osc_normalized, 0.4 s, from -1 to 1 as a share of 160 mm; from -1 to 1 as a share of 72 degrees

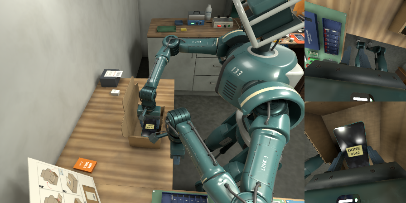R 458 -10 38, 1 0 -100, 100 -5 1, 72. L 327 251 147, -1 1 -100, 1 -100 -1, 25. Base. Camera 357 690 798, 9 -76 -65, -100 -9 -4

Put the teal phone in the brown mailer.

[0.002, 0.000, -0.132, -0.001, 0.002, 0.003, -0.14, 0.000, 0.000, 0.000, 0.000, 0.000, 0.000, 0.54, 0.000, 0.000, 0.000]
